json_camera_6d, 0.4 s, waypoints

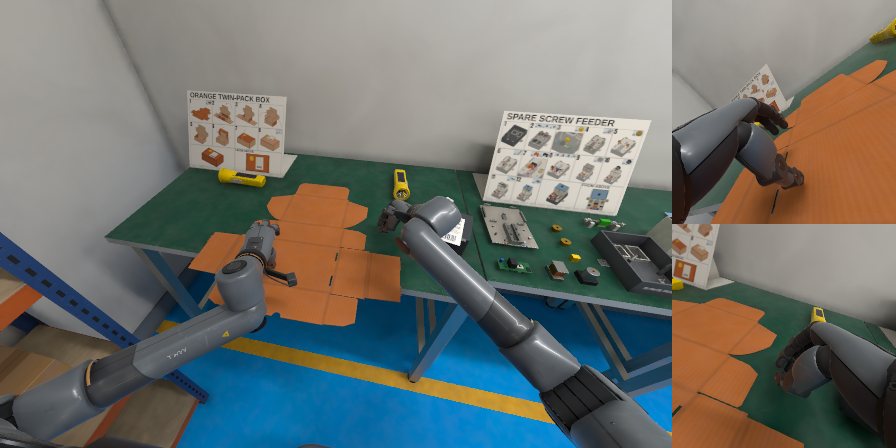R 135 8 722, -40 54 74, 19 -74 65, 4, tips 17 38 121, 25 58 123, 6 60 124, -14 62 121. L -170 64 669, -3 30 95, 6 95 -29, 70, tips 17 -3 124, 27 -89 125, 6 -90 125, -16 -90 121. Base. Head 9 43. Camera 1355, 0 -73 -68
{"right": {"position": [0.135, 0.008, 0.722], "rotation": [-0.894, -0.402, -0.196, 0.190, -0.739, 0.647], "gripper": 0.004, "thumb": [0.017, 0.038, 0.121], "index": [0.025, 0.058, 0.123], "middle": [0.006, 0.060, 0.124], "ring": [-0.014, 0.062, 0.121]}, "left": {"position": [-0.170, 0.064, 0.669], "rotation": [0.998, -0.049, 0.049, 0.061, 0.954, -0.293], "gripper": 0.070, "thumb": [0.017, -0.003, 0.124], "index": [0.027, -0.089, 0.125], "middle": [0.006, -0.090, 0.125], "ring": [-0.016, -0.090, 0.121]}, "base": [0.000, 0.000, 0.000], "head": [0.159, 0.750]}

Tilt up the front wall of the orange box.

{"right": {"position": [0.142, -0.005, 0.731], "rotation": [-0.725, -0.617, -0.306, 0.180, -0.599, 0.780], "gripper": 0.013, "thumb": [0.017, 0.032, 0.123], "index": [0.025, 0.061, 0.124], "middle": [0.006, 0.062, 0.124], "ring": [-0.014, 0.062, 0.121]}, "left": {"position": [-0.098, 0.113, 0.619], "rotation": [0.998, -0.051, 0.049, 0.062, 0.962, -0.268], "gripper": 0.070, "thumb": [0.017, -0.003, 0.124], "index": [0.027, -0.090, 0.125], "middle": [0.006, -0.090, 0.125], "ring": [-0.016, -0.090, 0.121]}, "base": [0.000, 0.000, 0.000], "head": [0.162, 0.749]}
